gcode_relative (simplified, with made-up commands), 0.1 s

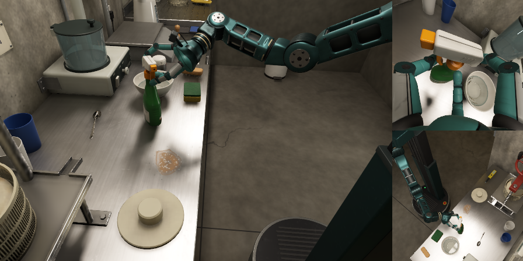R 187 680 1065, -15 84 -53, 99 16 -4, 54, tips 0 -49 152, 44 26 152, -5 3 142. Camera -531 509 1451, 77 4 -64, 7 -100 2

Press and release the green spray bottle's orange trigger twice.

G91 G1 X0.0 Y0.0 Z0.0 A0.0 B0.0 C0.0 S44.1
M100 (thumb) 0.0 -4.6 0.5
M100 (index) 5.5 3.0 0.5
